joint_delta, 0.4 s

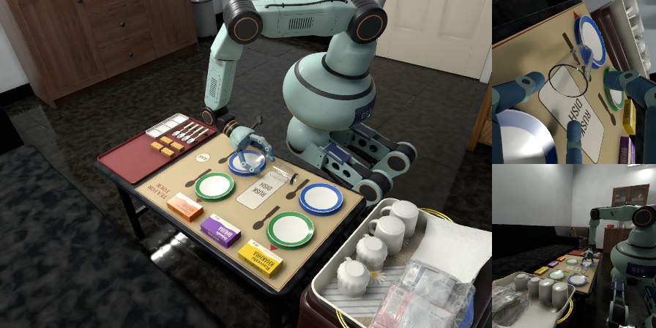R joints 126 85 90 54 83 -116, -120 -360 486, 91 0 -41, 21 -86 46, 70, tips 0 -43 146, 37 21 147, -37 22 147. Torso joints 23. Base. Camera 533 -1086 1240, -57 55 -62, 74 67 -8

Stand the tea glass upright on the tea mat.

R457501540543475466501t500500500i501501500m500500500 B500500500
